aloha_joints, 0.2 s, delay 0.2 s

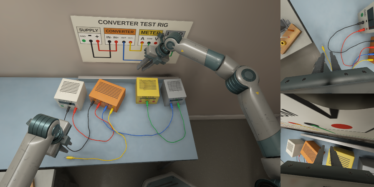R joints 99 7 -96 53 -69 64 -124, 807 81 168, 20 44 -87, -16 -86 -47, 23. L joints 100 81 -90 112 95 -99 90, 472 516 129, 0 0 -100, 86 -52 0, 23. Torso joints 602. Base. Camera 228 331 931, 47 -22 -85, -27 -96 10
[1.750, 1.418, -1.566, 1.954, 1.663, -1.724, 1.573, 0.18, 1.733, 0.113, -1.679, 0.924, -1.207, 1.118, -2.163, 0.18, 0.602, 0.000, 0.000, 0.000]

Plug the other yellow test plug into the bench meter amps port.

[1.650, 1.485, -1.611, 1.969, 1.592, -1.604, 1.733, 0.18, 1.733, 0.113, -1.679, 0.923, -1.207, 1.118, -2.163, 0.18, 0.602, 0.000, 0.000, 0.000]
